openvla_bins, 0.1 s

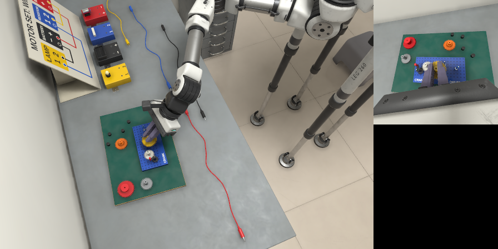R -126 40 952, -56 62 55, -49 -78 39, 10. Base. Camera 1756, -2 -45 -89

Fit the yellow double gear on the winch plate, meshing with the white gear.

128 130 132 128 128 128 1 128 128 128
